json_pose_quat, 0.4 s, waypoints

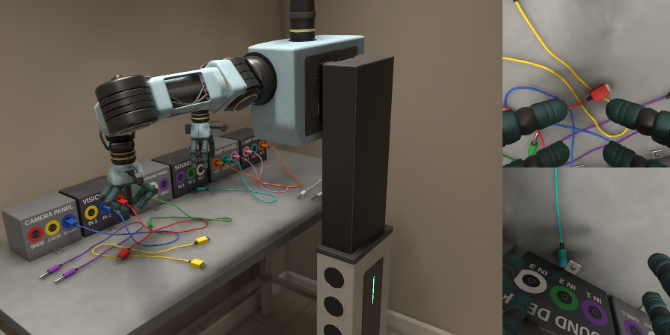R 490 -50 129, 0 0 -100, -54 84 0, 100, tips 19 -58 131, 19 58 131, -19 58 131, -19 -58 131. L 327 368 140, 0 0 -100, 26 97 0, 25, tips 19 21 109, 19 -20 109, -19 -20 109, -19 20 109. Base. Camera -643 1021 641, 62 -71 -33, -77 -64 -4
{"right": {"position": [0.490, -0.050, 0.129], "rotation": [0.001, -0.279, 0.960, 0.001], "gripper": 0.100, "thumb": [0.019, -0.058, 0.131], "index": [0.019, 0.058, 0.131], "middle": [-0.019, 0.058, 0.131], "ring": [-0.019, -0.058, 0.131]}, "left": {"position": [0.327, 0.368, 0.140], "rotation": [0.000, 0.132, 0.991, 0.000], "gripper": 0.025, "thumb": [0.019, 0.021, 0.109], "index": [0.019, -0.020, 0.109], "middle": [-0.019, -0.020, 0.109], "ring": [-0.019, 0.020, 0.109]}, "base": [0.000, 0.000, 0.000]}

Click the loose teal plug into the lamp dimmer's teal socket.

{"right": {"position": [0.489, -0.050, 0.051], "rotation": [0.000, -0.282, 0.959, 0.000], "ring": [-0.019, -0.058, 0.132]}, "left": {"index": [0.019, -0.021, 0.109], "middle": [-0.019, -0.021, 0.109], "ring": [-0.019, 0.021, 0.109]}, "base": [0.000, 0.000, 0.001]}
